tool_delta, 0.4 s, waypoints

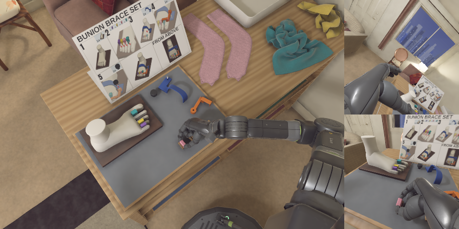R 43 976 331, -44 82 -36, -62 0 78, 8, tips 15 29 125, 15 62 126, 6 44 73, -9 40 65, -21 39 58. L -303 641 -35, 38 21 90, 92 -1 -38, 96, tips 15 12 123, 21 -106 124, 4 -106 125, -13 -107 122, -28 -104 102. Base. Camera 1019, 0 91 41, 100 0 0

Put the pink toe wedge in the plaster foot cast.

R503500496500500500492t501516496i502486495m500500496r500500496l500500497 L500500500 B500500500
